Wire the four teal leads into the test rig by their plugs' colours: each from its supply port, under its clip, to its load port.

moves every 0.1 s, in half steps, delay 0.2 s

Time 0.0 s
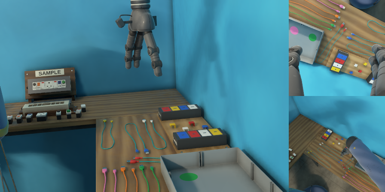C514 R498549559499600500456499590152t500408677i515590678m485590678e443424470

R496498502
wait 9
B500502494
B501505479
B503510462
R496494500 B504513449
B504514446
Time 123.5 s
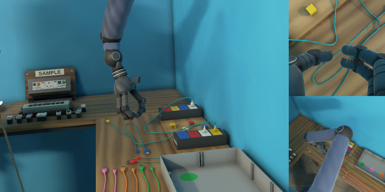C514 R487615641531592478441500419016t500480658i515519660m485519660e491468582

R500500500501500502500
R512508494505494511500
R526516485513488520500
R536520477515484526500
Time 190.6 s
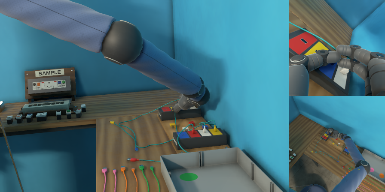C514 R537610677482531593574441534000t500496657i515508660m485512661e483525524

R495532498
hold
hold
R494524496
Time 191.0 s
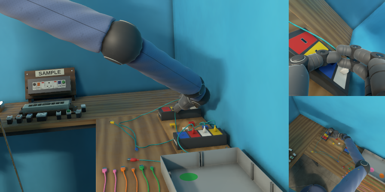C514 R537610677482531593574441534000t500496657i515508660m485512661e483525524

R494514496
R495506498
R495498498
R495498498
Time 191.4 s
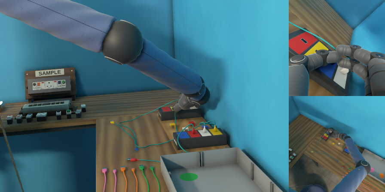C514 R537610677482531593574442534000t500496658i515507660m485512661e483525524

R493498499
Rt500509493
Rm500487493
Rm500488493
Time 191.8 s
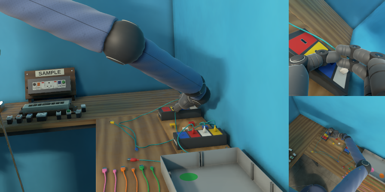C514 R538609677481531593575443534000t500495658i515507660m485510661e484524522

Rt500503496i500494496m500492495
Rt500493499i500504498m500501497
Rt500486501i500511500m500508499
Rt500485501i500513501m500509499
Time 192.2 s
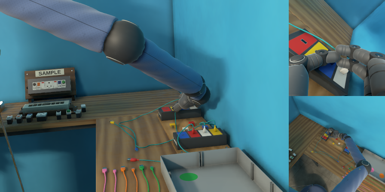C514 R538609677481531593575443534000t500495658i515506660m485510661e483524522

Rt500488502i500513502m500508500
Rt500494501i500505501m500503500
Rt500497501i500501500
hold
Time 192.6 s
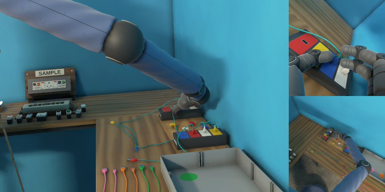C514 R537610676481531593575443534016t500480658i515519660m485518660e483524522

Ri500499500
hold
R496498497
R498496492t500500501
R500490482t500501500
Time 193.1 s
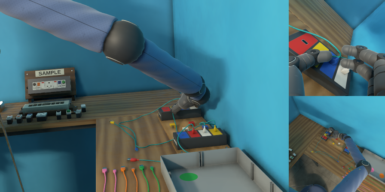C514 R537610676481531593575443534018t500479659i515519660m485519660e483524522

R501482475
R502468470e506478472
R502456472499498498500t500501500
R499450485496494484500
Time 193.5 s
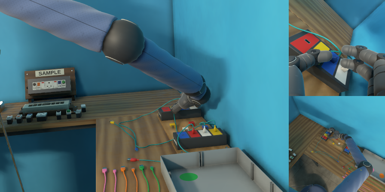C514 R537608673481531593575443534017t500479659i515518660m485518660e483523518

R492448497493488468500
R474436507487478448500e523426484
R452430507481470433500e523416479
R426446509479462428500
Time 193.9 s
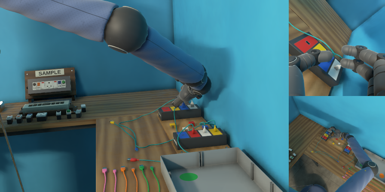C514 R537599669482536592566436538016t500480659i515518660m485518660e487513512

R408470509476458427500
R399486514477452429500
R399492514477448433500e526398545
R399494514475446439500e525398566
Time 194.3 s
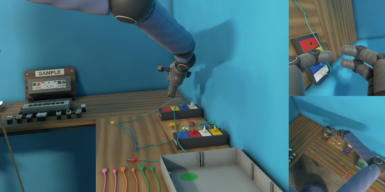C514 R523589670484557581516421559016t500480659i515518660m485518660e492493509

R399494514474442441500e520398579
R398492512473438444500e517396595
R399496514472436449500e510398612
R400502515472434454500e502402631
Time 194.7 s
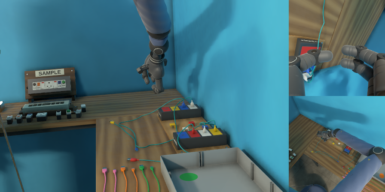C514 R505589672487574566463434566016t500480659i515518660m485518660e497471521

R398514516471430456500
R406526514469428462500e490462633
R412542513469426466500e489520623
R421560512468426472500e488560612
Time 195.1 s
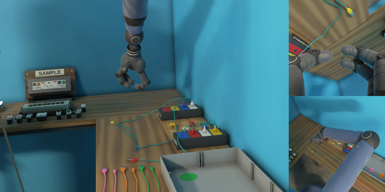C514 R482590673492590543412473540016t500480659i515518660m485518660e497451546

R430570513468424476500e484580614
R438576511468426481500e473564626
R446570514469432484500e461528639
R456560511475448490500e462516618
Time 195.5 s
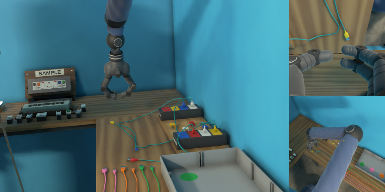C514 R466603674496598519401498489016t500480659i515518660m485518660e495460570

R473532509484466495500
R487514502492482497500
R495506498
hold
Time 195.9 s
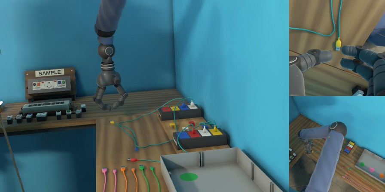C514 R458614676500600501413501451016t500480659i515518660m485518660e488463592

hold
R502526495500498500500t500496500i500504500m500504501
R505554488500494500500e504556487
R505564488500494500500e505584479
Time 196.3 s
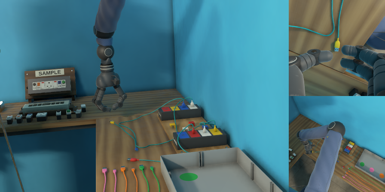C514 R457615675500600500414500449016t500480659i515518660m485518660e487463594

R504558491
R502544495m500501500
R499526498499500498500
R496510502
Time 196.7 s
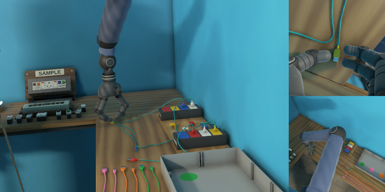C514 R459628673500600500416500446023t500476659i515522660m485522660e487476591

R496506502
R496506500500500500500
hold
hold
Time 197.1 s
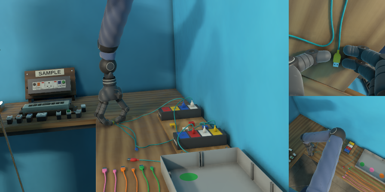C514 R459631673500600499416500446023t500476658i515522660m485522659e487478592

R497502499i500501501
R497500499
R502498490
R508498480m500501502
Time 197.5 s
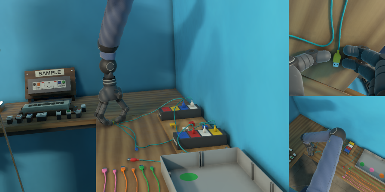C514 R459630673500600500416500446023t500476658i515522660m485522659e487478592

R511500474
R510500475
R505500484
Rm500502501
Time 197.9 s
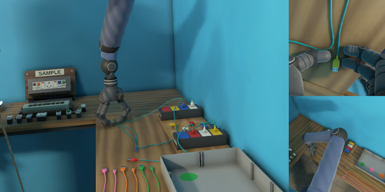C514 R461630670500600500416500446024t500476659i515522660m485522660e488478589

hold
Rt500504500i500496500m500496501
Rt500505500i500495500m500495500
Rt500505500i500495500
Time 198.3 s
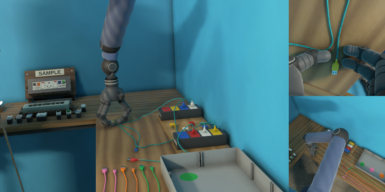C514 R462630668500600500416500446024t500476659i515523660m485522660e489478587

Rt500504500i500495500m500495500
Rt500503500i500495500m500495500
Rt500503500i500495500m500495500
Rt500503500i500495500m500495500
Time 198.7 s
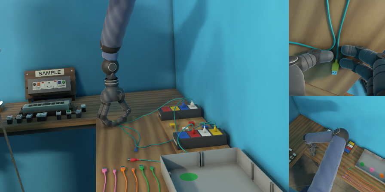C514 R462630668500600500416500446012t500482659i515517660m485516660e489478587

Rt500504500i500495500m500495500
Rt500504500i500495500m500495500
Rt500504500i500495500m500495500
Rt500504500i500495500m500495500
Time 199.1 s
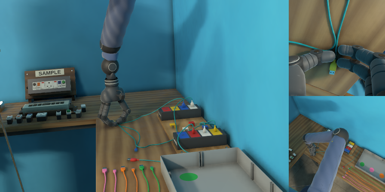C514 R462630668500600500416500446002t500486659i515511660m485510660e489478587

Rt500504500i500495500m500495500
Rt500504500i500495500m500501500
Rt500505500m500501500
Rt500501499i500499499m500499500
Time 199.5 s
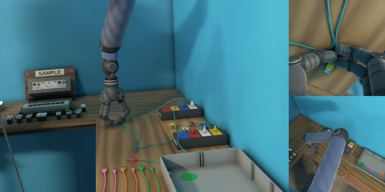C514 R462630668500600500416500446000t500489659i515506661m485506660e489477587

Rt500502498i500497498m500496499
Rt500503497m500495498
hold
hold
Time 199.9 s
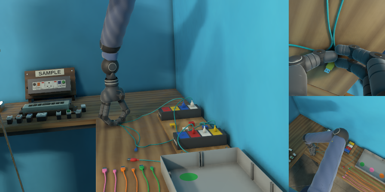C514 R462630668500600500416500446000t500490659i515505660m485506660e489477587

hold
R497494499t500504497i500496498m500496498
R498486501t500505497
R498478501i500496498
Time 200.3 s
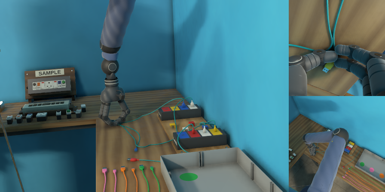C514 R462630668500600500416500446000t500490659i515505660m485505660e489478587

R498474501t500504498
R498468501t500502499i500498499m500498500
R496466502
R495476503
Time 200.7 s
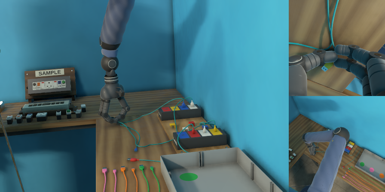C514 R462626668500600500416500446000t500490659i515505660m485504660e490475586

hold
R499498503
hold
hold
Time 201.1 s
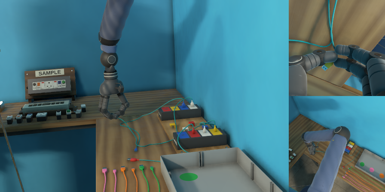C514 R461622668500600500416500446000t500490659i515505660m485504660e490472585

hold
hold
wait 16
R498476501t500503498m500498498e501482502
R501454502503504501500t500504498i500497498
